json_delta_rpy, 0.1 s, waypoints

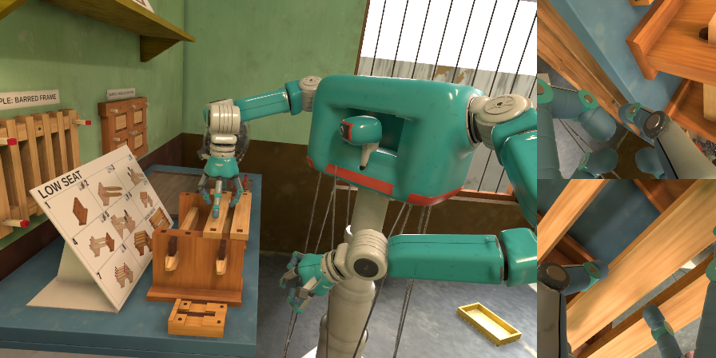R 451 -175 189, -2 -1 -100, -78 63 1, 44, tips 0 -28 123, 86 0 117, 0 29 124, -86 0 117. L 432 69 79, 20 -71 -68, 81 -27 52, 6, tips 0 0 123, 19 0 91, 0 -19 91, -19 0 91. Base. Camera 866 456 505, -64 -70 -31, -76 65 10

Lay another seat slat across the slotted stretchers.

{"right": {"position": {"x": -20.9, "y": -37.8, "z": 27.4}, "grip": 0.42, "thumb": {"thumb_x": 0.0, "thumb_y": -4.5, "thumb_z": 0.0}, "index": {"index_x": 8.2, "index_y": 0.0, "index_z": -6.4}, "middle": {"middle_x": 0.0, "middle_y": 3.5, "middle_z": 0.0}, "ring": {"ring_x": -8.5, "ring_y": 0.0, "ring_z": -6.3}}, "left": {"position": {"x": -0.7, "y": 0.0, "z": 0.7}, "rotation": {"roll": 0.4, "pitch": 0.2, "yaw": -0.1}, "grip": 0.04, "thumb": {"thumb_x": 0.0, "thumb_y": 0.0, "thumb_z": 0.8}, "index": {"index_x": -0.7, "index_y": 0.0, "index_z": 0.6}, "middle": {"middle_x": 0.0, "middle_y": -0.6, "middle_z": 0.4}, "ring": {"ring_x": 0.7, "ring_y": 0.0, "ring_z": 0.6}}, "base": {"forward": 0.5, "left": 0.0, "turn_left": 0.0}}
